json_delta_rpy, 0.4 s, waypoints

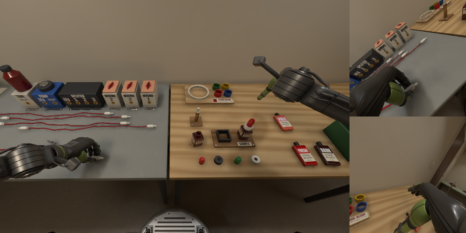R 538 -367 225, 46 -9 -88, 56 -74 37, 96, tips 15 -12 123, 21 106 124, 4 106 125, -13 107 122, -28 104 102. L 340 312 38, -2 -9 -100, -98 19 0, 9, tips 15 -37 124, 19 -61 125, 4 -60 125, -12 -56 122, -27 -58 109. Base. Head 0 50. Camera 99 0 574, 64 0 -77, 0 -100 0

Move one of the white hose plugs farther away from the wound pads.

{"right": {"position": {"x": 0.3, "y": 0.2, "z": -0.3}, "thumb": {"thumb_x": 0.0, "thumb_y": 0.1, "thumb_z": 0.0}, "index": {"index_x": 0.0, "index_y": -0.1, "index_z": 0.0}, "middle": {"middle_x": 0.0, "middle_y": -0.1, "middle_z": 0.0}, "ring": {"ring_x": 0.0, "ring_y": -0.1, "ring_z": 0.0}, "little": {"little_x": 0.0, "little_y": -0.1, "little_z": 0.0}}, "left": {"position": {"x": -23.3, "y": -0.3, "z": -17.5}, "rotation": {"roll": 0.1, "pitch": 0.5, "yaw": -4.1}, "grip": 0.00, "thumb": {"thumb_x": 3.1, "thumb_y": -31.0, "thumb_z": -15.0}, "index": {"index_x": 0.9, "index_y": 21.0, "index_z": -8.1}, "middle": {"middle_x": 0.7, "middle_y": 10.2, "middle_z": -4.1}, "ring": {"ring_x": 0.0, "ring_y": -0.8, "ring_z": 0.0}, "little": {"little_x": 0.3, "little_y": 0.3, "little_z": 0.0}}, "base": {"forward": 0.0, "left": 0.3, "turn_left": 0.0}}
